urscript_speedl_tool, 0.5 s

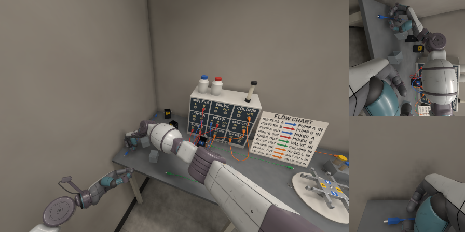R -320 714 607, -25 91 -33, -74 4 67, 8, tips 24 38 133, 26 78 136, 8 55 93. L -183 534 315, 96 -19 19, 3 -62 -78, 7, tips 24 -39 134, 27 -78 135, 8 -54 93. Base. Camera 1537, 0 58 82, 100 0 0

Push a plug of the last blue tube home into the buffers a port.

speedl(in_tool([0.009, 0.003, 0.025, 0.00, 0.00, 0.00]), a=5) # right
rq_move(237) # right
set_thumb([0.000, 0.000, 0.000]) # right
set_index([0.000, 0.000, 0.000]) # right
set_middle([0.000, 0.000, 0.000]) # right
speedl(in_tool([0.000, 0.000, 0.000, 0.00, 0.00, 0.00]), a=5) # left
rq_move(239) # left
set_thumb([0.000, 0.000, 0.000]) # left
set_index([0.000, 0.000, 0.000]) # left
set_middle([0.000, 0.000, 0.000]) # left
set_base([0.000, 0.000, 0.000])
